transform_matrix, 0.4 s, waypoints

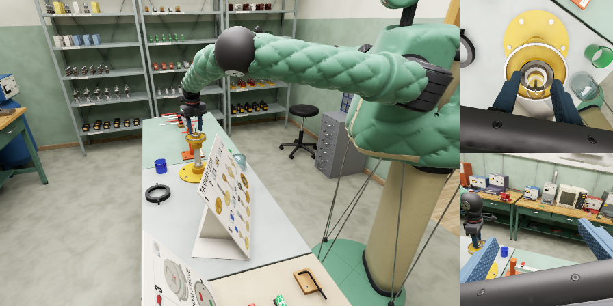R 721 -414 1330, 81 58 -7, 56 -74 37, 110. L 851 6 1015, 0 0 -100, -72 -70 0, 42. Base. Camera 478 1087 1474, 17 -87 -46, -98 -18 -2
right matrix: -0.165 0.564 0.809 0.721 0.341 -0.737 0.583 -0.414 0.925 0.372 -0.071 1.330; gripper: 0.110
left matrix: 0.699 -0.715 -0.001 0.851 -0.715 -0.699 0.001 0.006 -0.001 0.000 -1.000 1.015; gripper: 0.042
base: 0.000 0.000 0.000

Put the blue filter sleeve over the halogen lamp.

right matrix: -0.164 0.564 0.810 0.721 0.341 -0.737 0.583 -0.414 0.925 0.372 -0.072 1.330
left matrix: 0.705 -0.709 0.004 0.853 -0.709 -0.705 -0.008 0.007 0.008 0.003 -1.000 1.045; gripper: 0.082
